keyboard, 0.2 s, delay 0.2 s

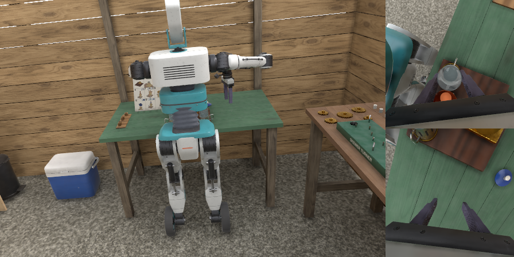R 184 781 1987, 0 100 0, -26 0 97, 76. L -213 768 1816, -20 97 -12, -50 0 86, 63. Base. Camera 1619, -4 45 89, 100 10 0

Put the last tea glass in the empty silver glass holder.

L> f5 x6
